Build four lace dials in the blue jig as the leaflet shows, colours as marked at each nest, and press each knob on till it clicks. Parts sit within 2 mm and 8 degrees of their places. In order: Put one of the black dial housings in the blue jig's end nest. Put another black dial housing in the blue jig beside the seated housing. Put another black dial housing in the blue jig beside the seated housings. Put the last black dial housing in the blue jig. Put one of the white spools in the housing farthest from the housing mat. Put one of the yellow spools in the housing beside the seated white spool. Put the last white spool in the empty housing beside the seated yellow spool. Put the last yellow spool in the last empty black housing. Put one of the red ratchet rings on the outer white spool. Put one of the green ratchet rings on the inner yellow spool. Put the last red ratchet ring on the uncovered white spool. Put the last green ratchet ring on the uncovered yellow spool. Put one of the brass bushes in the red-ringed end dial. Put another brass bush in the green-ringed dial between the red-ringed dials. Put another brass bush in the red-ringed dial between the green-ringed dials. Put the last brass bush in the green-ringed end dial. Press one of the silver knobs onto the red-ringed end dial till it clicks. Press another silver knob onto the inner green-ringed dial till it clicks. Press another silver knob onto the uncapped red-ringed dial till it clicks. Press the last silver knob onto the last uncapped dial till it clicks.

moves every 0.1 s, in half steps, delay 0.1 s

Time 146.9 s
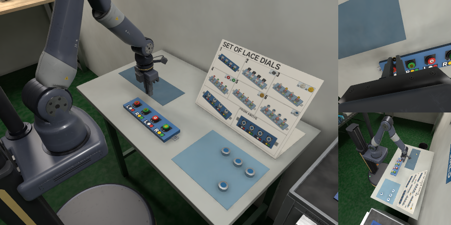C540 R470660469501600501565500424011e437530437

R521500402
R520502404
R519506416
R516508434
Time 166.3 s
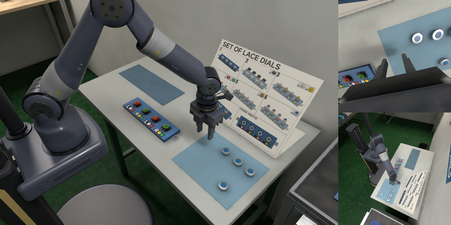C540 R526661403500600501565500424042e465539401

R572516456
R556524463
R533524480
R515520492
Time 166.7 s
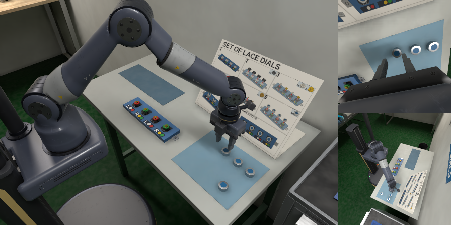C540 R541665394500600501565500424042e476551395

R503512497
hold
hold
hold
hold
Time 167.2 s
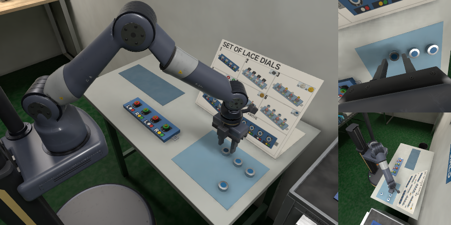C540 R541667393501600501565500424042e477553395

hold
R498498501
hold
R498498501
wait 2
R498510499
R498522499
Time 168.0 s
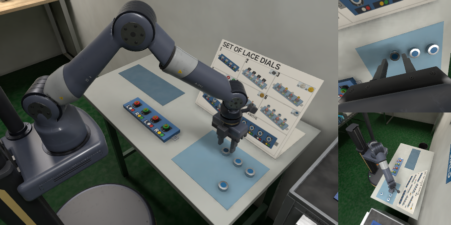C540 R541667393501600501565500424042e477552395

R498526499
R500522500
R500516500
R498510499
